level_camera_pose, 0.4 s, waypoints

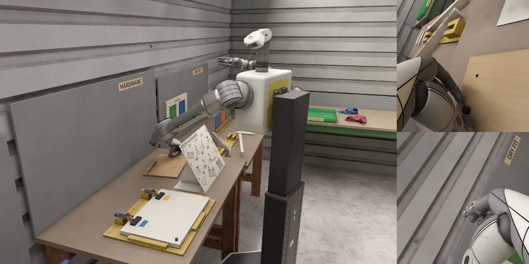R 162 189 2133, -97 -11 -23, -23 4 97, 104, tips 9 -10 133, 25 112 135, 7 113 135, -11 113 131. L -159 791 1925, -19 95 24, -78 0 -62, 11, tips 17 -32 123, 18 -71 123, 7 -47 80, -11 -44 71. Base. Camera 809, 0 31 95, 100 0 0
R540547783403489477477504597104t500500500i500500500m500500500r500500500 L460698731481595524422500438011t500500500i500500500m500500500r500500500 B500500500

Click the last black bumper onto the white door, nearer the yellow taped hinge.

L460698731481595524422500438000t501493500i501507500
